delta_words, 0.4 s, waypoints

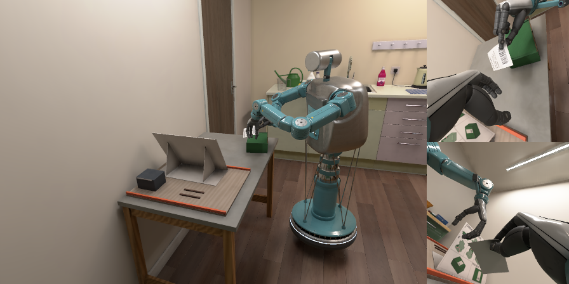R 264 561 1666, -72 41 -56, -32 -91 -25, 0, tips 15 41 124, 16 52 125, 6 45 63. L 219 575 1520, 0 98 -21, 43 -19 -88, 44, tips 15 -17 124, 21 -76 125, 4 -76 125. Base. Camera 771, -2 37 93, 100 6 0

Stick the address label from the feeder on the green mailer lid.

R right 1 cw 1t501507498i501493498m500500500 L right 0 ccw 1 open 1t500500500i500500500m500500500 B473415500
